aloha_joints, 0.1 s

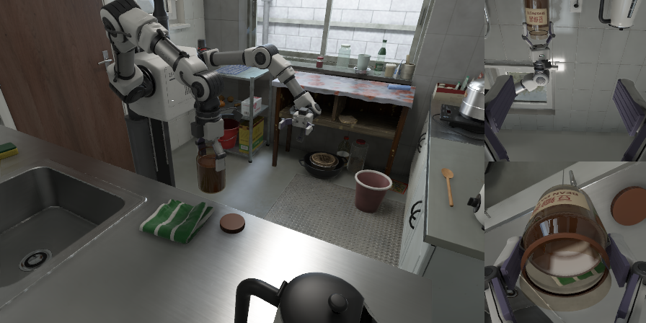R joints 144 25 85 -24 -59 -70, 582 -435 147, 0 0 -100, 92 -38 0, 80. L joints 106 -5 63 95 -88 43, 678 -22 109, -1 -100 0, 100 -1 0, 96. Torso joints 643. Camera 1020 -1051 582, -41 76 -50, 88 48 1
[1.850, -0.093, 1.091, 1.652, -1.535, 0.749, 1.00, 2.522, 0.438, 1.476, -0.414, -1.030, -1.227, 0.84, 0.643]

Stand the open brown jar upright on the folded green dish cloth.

[1.850, -0.093, 1.092, 1.652, -1.536, 0.749, 1.00, 2.551, 0.549, 1.458, -0.524, -1.070, -1.182, 0.73, 0.644]
